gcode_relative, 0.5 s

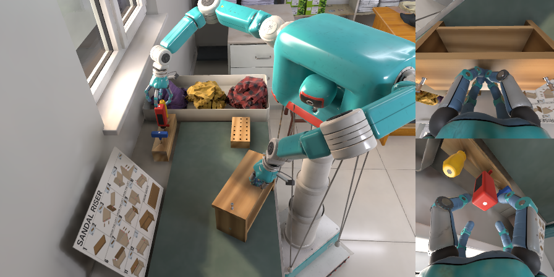R 430 -583 255, 25 1 -97, 63 75 18, 66, tips 0 -40 123, 40 0 123, 0 39 123, -39 0 123. L 362 8 193, 14 -32 -94, 38 89 -25, 0, tips 0 3 122, 6 0 122, 0 -4 123, -6 0 123. Base. Camera 870 534 1090, -38 -63 -68, -82 57 -7

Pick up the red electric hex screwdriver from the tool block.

T1 G91 G1 X-0.3 Y-0.3 Z-16.7 A0.0 B0.0 C0.0 S65.4
